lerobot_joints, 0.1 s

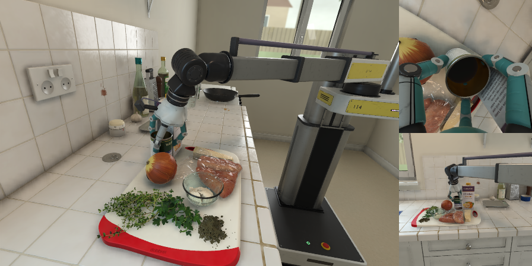R joints 52 246 246 -19 -79 131, 588 -819 1007, -14 -34 -93, -99 4 14, 62, tips 0 -39 146, 33 18 147, -34 20 146. Torso joints 755. Camera 1113 -636 1282, -91 -11 -40, -15 99 7
{"j1.pos": 52.1, "j2.pos": 245.8, "j3.pos": 245.9, "j4.pos": -19.1, "j5.pos": -79.4, "j6.pos": 130.5, "grip.pos": 43, "thumb_x.pos": 0.0, "thumb_y.pos": -38.8, "thumb_z.pos": 146.4, "index_x.pos": 33.3, "index_y.pos": 18.4, "index_z.pos": 146.5, "middle_x.pos": -34.0, "middle_y.pos": 20.1, "middle_z.pos": 146.3, "t1.pos": 755.4}

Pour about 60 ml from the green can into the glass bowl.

{"j1.pos": 52.0, "j2.pos": 245.8, "j3.pos": 245.8, "j4.pos": -19.2, "j5.pos": -79.4, "j6.pos": 130.5, "grip.pos": 32, "thumb_x.pos": 0.0, "thumb_y.pos": -22.0, "thumb_z.pos": 141.7, "index_x.pos": 13.3, "index_y.pos": 7.7, "index_z.pos": 139.3, "middle_x.pos": -12.0, "middle_y.pos": 6.7, "middle_z.pos": 138.3, "t1.pos": 755.1}
